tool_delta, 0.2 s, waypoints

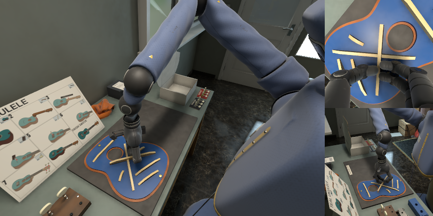R -86 591 409, 2 100 -8, -33 9 94, 1, tips 0 -13 159, 15 11 159, -15 11 160. Base. Camera 625, 3 62 79, 100 -6 0

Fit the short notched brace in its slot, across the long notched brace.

R500500502500500500499t500503498i500497498m500497499 B500500500
